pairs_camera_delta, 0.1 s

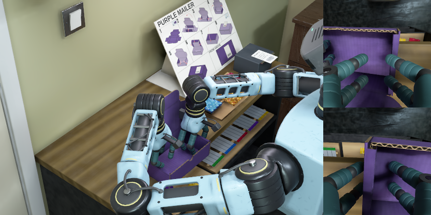R 100 121 1595, -1 79 61, -57 49 -65, 32, tips 18 -24 131, 19 24 131, -19 25 131, -19 -24 131. L -2 147 1465, 13 69 71, -64 61 -47, 24, tips 19 19 130, 19 -21 131, -19 -22 130, -19 19 130. Base. Camera 1879, 1 -80 -61

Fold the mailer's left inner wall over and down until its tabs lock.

R: position x=+0 y=+6 z=+4 rotation rx=+0.6 ry=+0.4 rz=-0.7 grip=+4 thumb thumb_x=+0 thumb_y=+1 thumb_z=+0 index index_x=+0 index_y=+4 index_z=+1 middle middle_x=+0 middle_y=+3 middle_z=+1 ring ring_x=+0 ring_y=+2 ring_z=-1 | L: position x=-1 y=+9 z=+7 rotation rx=-0.1 ry=+0.0 rz=-0.1 grip=+6 thumb thumb_x=+0 thumb_y=+4 thumb_z=+1 index index_x=+0 index_y=-2 index_z=+1 middle middle_x=+0 middle_y=-2 middle_z=+0 ring ring_x=+0 ring_y=+5 ring_z=+2
